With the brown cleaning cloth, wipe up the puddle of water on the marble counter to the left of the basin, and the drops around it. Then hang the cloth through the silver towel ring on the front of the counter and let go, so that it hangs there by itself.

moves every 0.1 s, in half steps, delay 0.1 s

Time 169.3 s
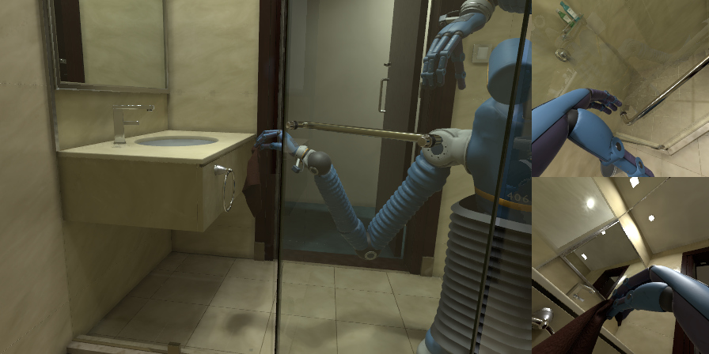C512 R492545593411525538477403509001t513531644i523546643m506549644r489542638e609649617 L599491464501600500581500559116t515527639i523389642m506389642r490388637e669475372

hold
hold
hold
hold
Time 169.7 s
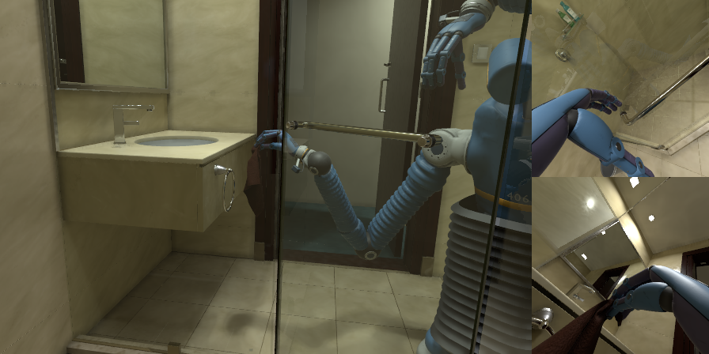C512 R492545593411525538477403509001t513531644i523546643m506549644r489542638e609649617 L599491464501600500581500559116t515527639i523389642m506389642r490388637e669475372

hold
hold
hold
hold
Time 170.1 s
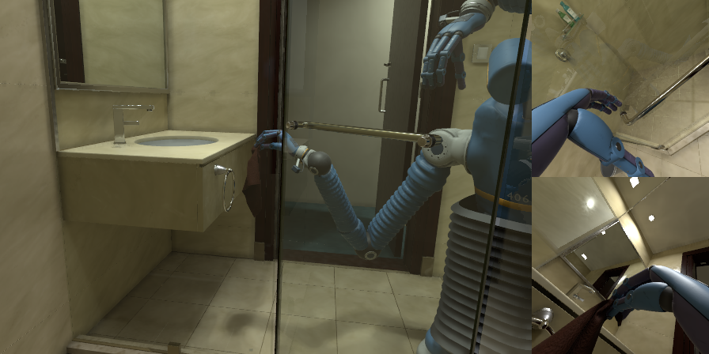C512 R492545593411525538477403509001t513531644i523546643m506549644r489542638e609649617 L599491464501600500581500559116t515527639i523389642m506389642r490388637e669475372

hold
hold
hold
hold
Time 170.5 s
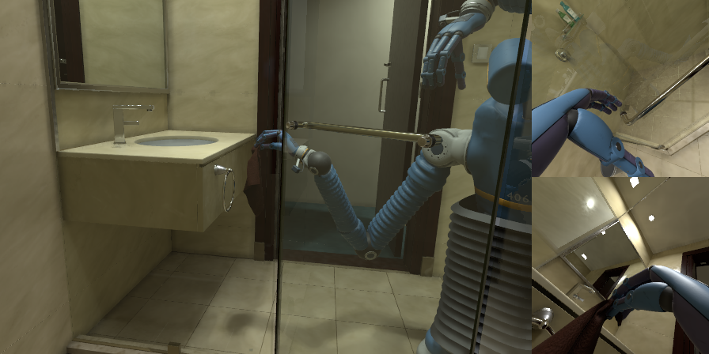C512 R492545593411525538477403509001t513531644i523546643m506549644r489542638e609649617 L599491464501600500581500559116t515527639i523389642m506389642r490388637e669475372

hold
hold
hold
R529462487498494498500e480482523
